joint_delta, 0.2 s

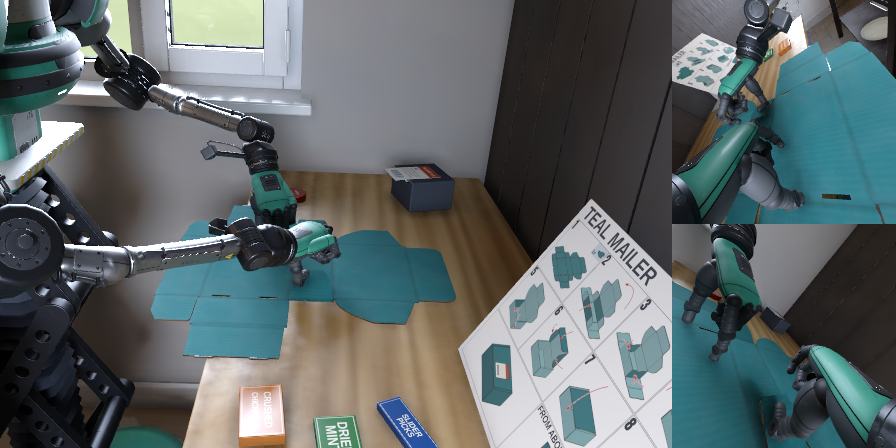R joints 25 25 -54 82 64 -15 -33, 492 32 871, 31 38 -87, 55 68 49, 27, tips 16 18 107, 16 77 107, 6 43 74, -10 40 66, -22 39 60. L joints 11 43 -35 101 65 -55 -42, 393 145 857, 2 0 -100, -40 92 -1, 48, tips 15 -4 125, 15 -89 126, 6 -44 68, -10 -40 60, -21 -40 55. Torso joints 393. Base. Camera 478 -943 1419, 4 90 -43, 100 -2 5

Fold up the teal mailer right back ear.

R466470543496401490562499t501500500i500500500m501499500r500500500l500500500 L499498498492501502494501t500500500i500500500m500500499r500500500l500499500 B500500500
